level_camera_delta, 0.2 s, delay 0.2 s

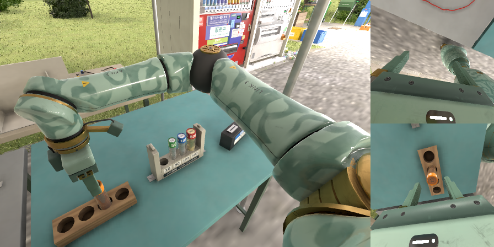R -222 356 244, -1 100 0, 58 0 -82, 60. L -494 176 -234, 0 100 0, 72 0 69, 110. Base. Head -44 38. Camera 499, 0 61 79, 100 0 0

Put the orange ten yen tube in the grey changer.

R500539500 L500500500 B500500500 E500500
